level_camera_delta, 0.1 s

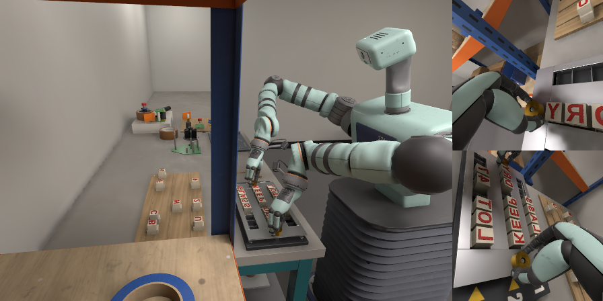R 103 432 785, 0 100 0, -58 0 -82, 14, tips 12 20 104, 13 58 106, 5 36 62. L 141 433 537, 1 100 0, 61 0 80, 12, tips 13 -22 104, 13 -58 105, 5 -36 61. Base. Camera 470, 1 37 93, 100 -2 0

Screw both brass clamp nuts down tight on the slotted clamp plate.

R501501501500527499486t501509498i501490497m500500500 L500501501500527500488t501487496i502513496m500500499 B500500500
